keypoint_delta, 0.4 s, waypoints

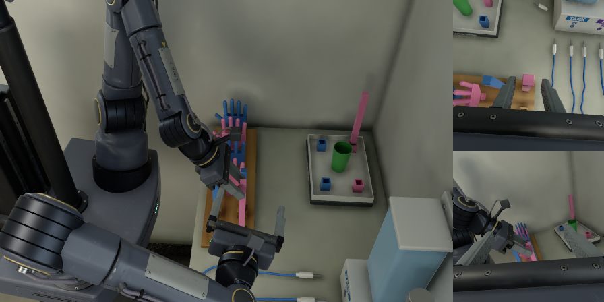R 42 745 559, 18 7 98, 96 21 -19, 110. L 26 885 717, 57 82 -3, -6 0 -100, 40. Base. Camera 1112, 0 73 68, 100 1 0

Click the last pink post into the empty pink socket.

R500500500500500500500500500 L516537500501501500501501500 B500500500
